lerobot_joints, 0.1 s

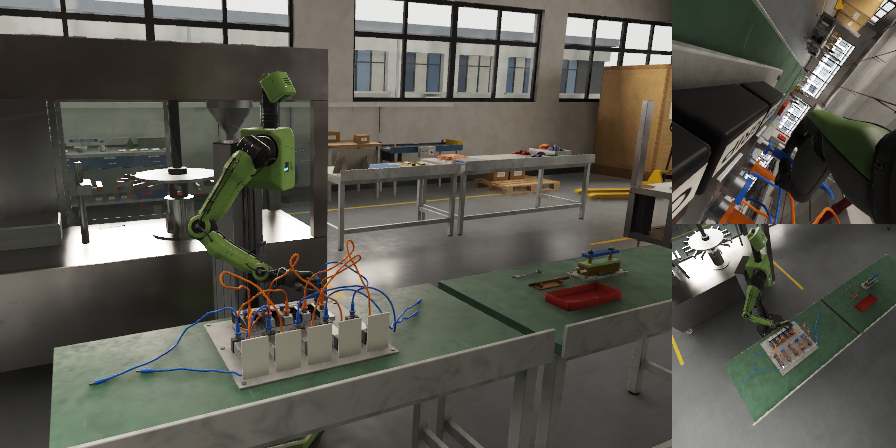R joints -30 29 98 18 -65, 414 -319 949, 90 -42 -10, 42 91 -8, 0, tips 17 38 105, 19 57 107, 6 45 63, -10 43 56. Torso joints 857. Base. Camera 1146 -1912 1629, -38 89 -24, 92 39 1
{"j1.pos": -29.9, "j2.pos": 29.1, "j3.pos": 97.5, "j4.pos": 17.6, "j5.pos": -64.7, "grip.pos": 0, "thumb_x.pos": 17.3, "thumb_y.pos": 37.8, "thumb_z.pos": 105.2, "index_x.pos": 18.5, "index_y.pos": 56.9, "index_z.pos": 107.4, "middle_x.pos": 6.3, "middle_y.pos": 44.7, "middle_z.pos": 63.1, "ring_x.pos": -10.2, "ring_y.pos": 42.7, "ring_z.pos": 55.9, "t1.pos": 857.1, "forward.pos": 0.0, "left.pos": 0.0, "turn_left.pos": 0.0}

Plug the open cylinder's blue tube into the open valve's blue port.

{"j1.pos": -29.9, "j2.pos": 29.2, "j3.pos": 97.0, "j4.pos": 17.7, "j5.pos": -64.7, "grip.pos": 0, "thumb_x.pos": 21.9, "thumb_y.pos": 63.4, "thumb_z.pos": 87.4, "index_x.pos": 26.0, "index_y.pos": 29.1, "index_z.pos": 83.8, "middle_x.pos": 6.3, "middle_y.pos": 44.7, "middle_z.pos": 63.1, "ring_x.pos": -10.2, "ring_y.pos": 42.7, "ring_z.pos": 55.9, "t1.pos": 856.9, "forward.pos": 0.0, "left.pos": 0.0, "turn_left.pos": 0.0}
